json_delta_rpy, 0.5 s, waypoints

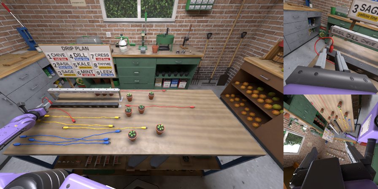R 311 -366 562, 37 78 -51, -89 14 -44, 94. L 402 847 69, 81 50 -29, 53 -85 3, 30. Base. Head 15 42. Camera 131 23 607, 72 19 -67, 26 -97 0

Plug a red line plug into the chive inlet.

{"right": {"position": {"x": 0.3, "y": -0.8, "z": -1.0}, "rotation": {"roll": 0.1, "pitch": 0.0, "yaw": 0.0}}, "left": {"position": {"x": -32.2, "y": -54.7, "z": 53.4}, "rotation": {"roll": -15.4, "pitch": 6.3, "yaw": 23.4}}, "base": {"forward": 0.2, "left": 0.0, "turn_left": 0.0}, "head": {"pan": -0.3, "tilt": 0.0}}
